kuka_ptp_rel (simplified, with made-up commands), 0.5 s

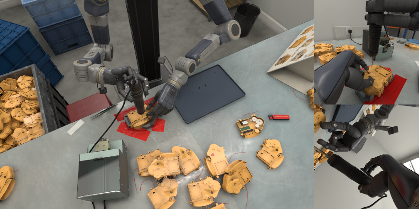R joints 57 13 -38 107 92 -69 -155, 518 -161 208, 96 28 7, -28 96 0, 39, tips 16 21 125, 24 75 126, 7 74 126, -10 42 57, -22 42 52. L joints 28 43 -88 88 24 -20 65, 504 -131 55, 5 -75 -66, -91 24 -34, 12, tips 16 -28 124, 15 -66 125, 6 -43 74, -10 -41 67, -21 -39 60. Torso joints 489. Base. Camera 883 -178 738, -50 11 -86, 28 96 -4

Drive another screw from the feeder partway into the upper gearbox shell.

R: PTP_REL {A1 -0.25, A2 -1.97, A3 -0.64, A4 0.10, A5 -0.93, A6 0.43, A7 -1.53}
R: GRIP(23.2)
L: PTP_REL {A1 0.00, A2 -0.03, A3 -0.01, A4 -0.05, A5 -0.02, A6 0.05, A7 -0.01}
L: GRIP(19.1)
